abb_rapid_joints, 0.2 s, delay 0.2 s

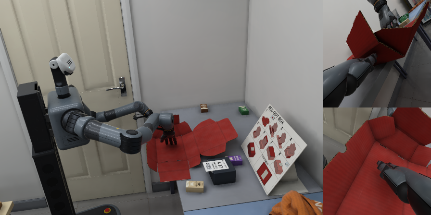R joints 60 64 -70 110 81 -65 -4, 535 -168 811, -17 -33 -93, 44 82 -37, 29, tips 58 103 74, 33 143 96, 6 154 100, -22 144 97. L joints 14 26 -14 100 66 -57 -43, 598 115 773, 23 -32 -92, -47 79 -39, 27, tips 58 -103 74, 33 -138 102, 6 -154 101, -22 -144 97. Torso joints 581. Base. Camera 74 -1518 1770, 28 86 -43, 93 -35 -8
T_ROB_R: MoveAbsJ [60.2,64.1,-69.6,109.5,80.5,-64.5,-4.5], vmax, fine, tool0;
T_ROB_R: g_MoveTo 28.8;
T_ROB_R: Set_thumb [57.6,103.0,73.6];
T_ROB_R: Set_index [33.4,142.9,96.0];
T_ROB_R: Set_middle [5.6,153.8,100.5];
T_ROB_R: Set_ring [-21.9,144.2,96.8];
T_ROB_L: MoveAbsJ [14.5,26.0,-14.3,100.1,66.1,-56.8,-43.3], vmax, fine, tool0;
T_ROB_L: g_MoveTo 26.7;
T_ROB_L: Set_thumb [57.7,-102.9,74.2];
T_ROB_L: Set_index [32.8,-138.5,101.8];
T_ROB_L: Set_middle [5.6,-153.6,100.8];
T_ROB_L: Set_ring [-21.9,-144.3,97.1];
Set_torso [581.1];
Set_base [0.0,0.0,0.0];

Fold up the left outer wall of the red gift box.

T_ROB_R: MoveAbsJ [61.4,62.0,-70.9,107.6,80.6,-67.7,-4.0], vmax, fine, tool0;
T_ROB_R: g_MoveTo 14.2;
T_ROB_R: Set_thumb [57.5,103.2,73.6];
T_ROB_R: Set_index [33.3,143.4,96.5];
T_ROB_R: Set_middle [5.6,141.6,112.8];
T_ROB_R: Set_ring [-21.7,143.6,97.3];
T_ROB_L: MoveAbsJ [13.4,27.6,-13.1,102.7,65.7,-58.6,-39.1], vmax, fine, tool0;
T_ROB_L: g_MoveTo 29.3;
T_ROB_L: Set_index [33.9,-145.3,90.9];
T_ROB_L: Set_middle [5.6,-153.1,101.2];
T_ROB_L: Set_ring [-21.9,-144.5,96.6];
